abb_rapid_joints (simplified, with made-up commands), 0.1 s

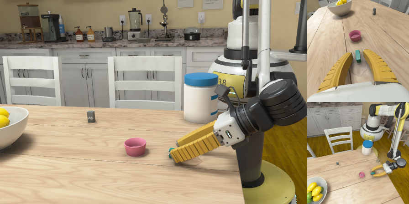R joints -39 73 160 -57 97 -85, 589 173 20, 42 -73 -53, -87 -50 0, 36. Torso joints 28. Camera 1003 594 327, -61 -74 -29, -77 64 -3
MoveAbsJ [-39.0,72.6,159.8,-57.4,97.4,-85.2], v10, fine, tool0;
g_MoveTo 35.8;
Set_torso [28.4];

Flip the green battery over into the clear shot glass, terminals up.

MoveAbsJ [-36.3,67.8,158.3,-48.4,94.7,-86.0], v400, fine, tool0;
g_MoveTo 35.1;
